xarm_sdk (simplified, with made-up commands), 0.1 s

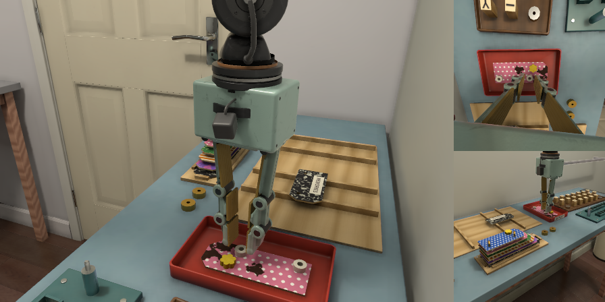R 677 210 964, 0 0 -100, -99 16 0, 29. Camera 808 -215 1302, -32 86 -41, 94 35 1
arm.set_servo_cartesian([676.8, 209.8, 964.4, -179.8, -0.1, -99.5])
arm.set_gripper_position(140)

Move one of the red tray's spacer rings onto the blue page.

arm.set_servo_cartesian([676.8, 209.8, 962.9, -179.8, -0.1, -99.5])
